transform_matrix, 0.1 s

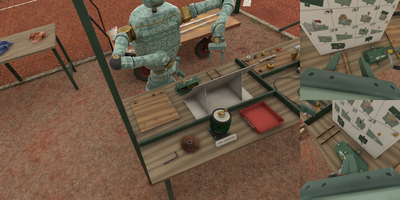R 454 8 127, 38 56 -74, 83 -55 0, 0. L 488 247 168, 52 -32 -79, -51 -86 1, 57. Base. Camera 1354 -483 1025, -66 16 -73, 39 91 -15
right matrix: 0.404 0.834 0.375 0.454 0.616 -0.551 0.562 0.008 0.676 0.004 -0.737 0.127; gripper: 0.000
left matrix: 0.686 -0.511 0.518 0.488 -0.398 -0.859 -0.321 0.247 0.609 0.014 -0.793 0.168; gripper: 0.057
base: 0.000 0.000 0.000

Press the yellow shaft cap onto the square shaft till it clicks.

right matrix: 0.437 0.809 0.393 0.455 0.604 -0.587 0.539 -0.017 0.667 0.002 -0.745 0.150; gripper: 0.028
left matrix: 0.686 -0.511 0.518 0.487 -0.398 -0.859 -0.321 0.247 0.609 0.014 -0.793 0.168
